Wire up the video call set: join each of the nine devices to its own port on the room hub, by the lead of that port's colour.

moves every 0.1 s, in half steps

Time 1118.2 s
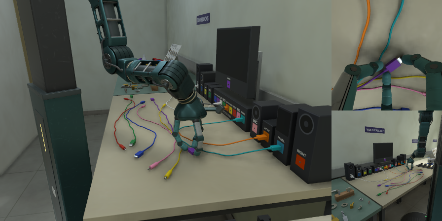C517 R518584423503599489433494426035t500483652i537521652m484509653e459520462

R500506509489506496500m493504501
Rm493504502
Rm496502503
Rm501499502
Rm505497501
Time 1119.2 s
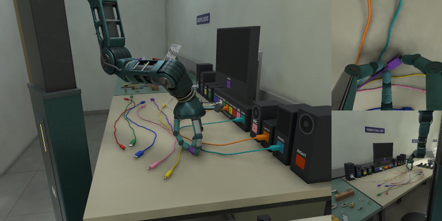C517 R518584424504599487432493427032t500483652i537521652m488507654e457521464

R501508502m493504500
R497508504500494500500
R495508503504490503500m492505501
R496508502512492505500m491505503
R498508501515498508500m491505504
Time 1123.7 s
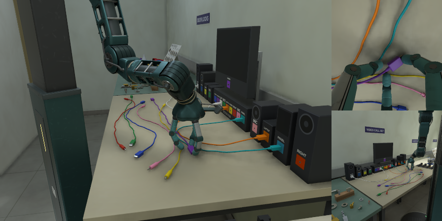C517 R516584424500600498441498419037t500482653i537521653m482510652e461519459

R501508502i499499501
Ri499500499
Ri501501498
Ri504502497
hold
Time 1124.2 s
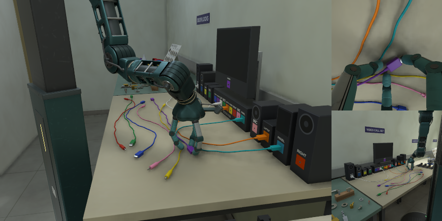C517 R516584424500600498441498419038t500483653i538522651m482511652e461519459

Ri501501500
Rt500507500i499499501m506497501
hold
Ri498499501
Ri497499501m506496500
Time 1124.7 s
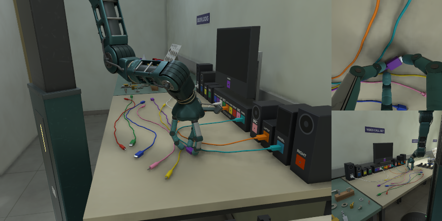C517 R516584424499600498441498419032t500489653i538522652m484509654e461519459

Ri497498501m507496499
Ri497498501m508496499
Rm507496498
R503510501i498499500
Ri499499498m506496498
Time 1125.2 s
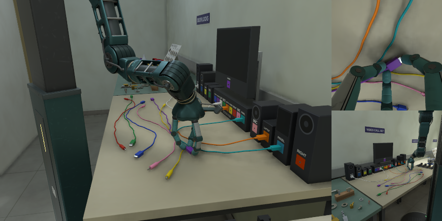C517 R516584424499600498441498419027t500489653i536521653m489506653e461519459

Rt500501500i500500498m508495498
Ri501501497
Rt500503499m508495498
Rt500503498i502501500m510494496
R504508498t500504497i501500501m511494494
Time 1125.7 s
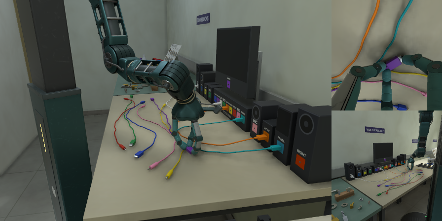C517 R515584424499600498441498419026t500489653i538522651m492505654e461519459

R501504497
R501502493
R503502487
R505500479
R508500471
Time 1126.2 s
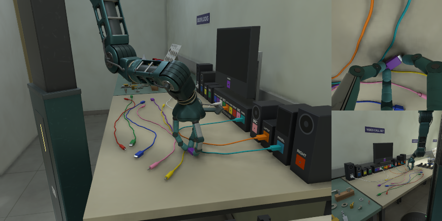C517 R516584421500600498441498419025t500489652i537522651m493504653e462519457

R510502466
R512504462
R512504465
R510504470
R507502479
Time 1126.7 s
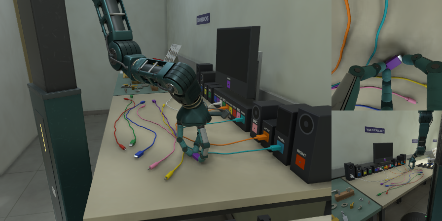C517 R519584412500600498441498419025t500489652i537522651m493504653e467516450

hold
R501502497t500502501i499500502m500500499
Rt500503501i499500501m500500498
Rt500504500m500500498
Rt500505499m501500498
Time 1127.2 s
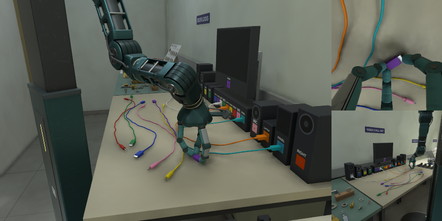C517 R519584412500600498441498419024t500490654i537522653m492504651e468515449

Rt500502499
R500498500t500499500m500500501
R500494500m500500501
R499490503
R499492503t500495499i499499500m495503500
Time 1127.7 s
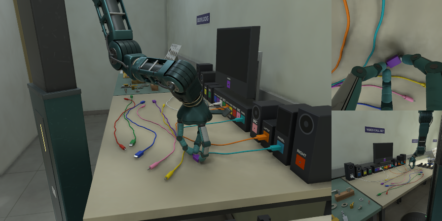C517 R519582412500600498441498419025t500490653i537521652m492505652e468515449

R499496503t500492499i498499500m493504500
Rt500494499i497498500
Rt500497500i496498500
Ri496497500
Ri495497500
